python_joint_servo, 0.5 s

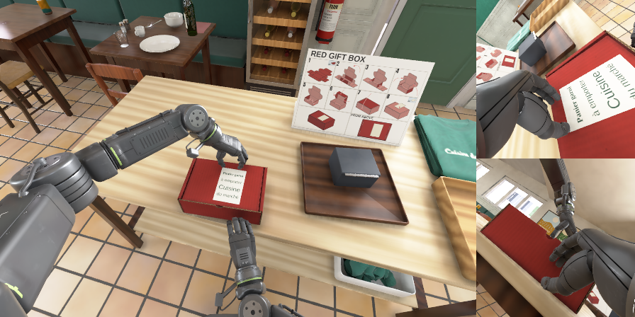R joints -9 19 -59 100 79 50 -74, 372 16 814, 81 18 -56, 55 12 83, 26, tips 13 20 104, 18 59 106, 3 58 105, -11 59 102, -23 61 91. L joints 64 24 -76 73 95 -60 -51, 545 20 884, 0 0 -100, 0 100 0, 38, tips 10 -16 104, 17 -65 106, 3 -68 107, -11 -64 102, -23 -66 92. Torso joints 752. Base. Head 0 50. Camera 131 0 1417, 64 0 -77, 0 -100 0
right.servo_j([-0.154, 0.324, -1.034, 1.749, 1.379, 0.871, -1.293])
right.gripper.move(0.026)
right.move_thumb(0.013, 0.020, 0.104)
right.move_index(0.018, 0.059, 0.106)
right.move_middle(0.003, 0.058, 0.105)
right.move_ring(-0.011, 0.059, 0.102)
right.move_little(-0.023, 0.061, 0.091)
left.servo_j([1.124, 0.422, -1.324, 1.279, 1.653, -1.053, -0.898])
left.gripper.move(0.038)
left.move_thumb(0.010, -0.016, 0.104)
left.move_index(0.017, -0.065, 0.106)
left.move_middle(0.003, -0.068, 0.107)
left.move_ring(-0.011, -0.064, 0.102)
left.move_little(-0.023, -0.066, 0.092)
torso.move(0.752)
base.move(0.000, 0.000, 0.000)
head.move(-0.001, 0.878)

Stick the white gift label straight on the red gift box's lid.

right.servo_j([-0.176, 0.327, -1.044, 1.767, 1.364, 0.884, -1.302])
left.servo_j([1.153, 0.436, -1.318, 1.315, 1.654, -1.077, -0.861])
left.gripper.move(0.035)
left.move_thumb(0.012, -0.016, 0.104)
left.move_index(0.017, -0.064, 0.105)
left.move_middle(0.003, -0.064, 0.105)
left.move_ring(-0.011, -0.063, 0.102)
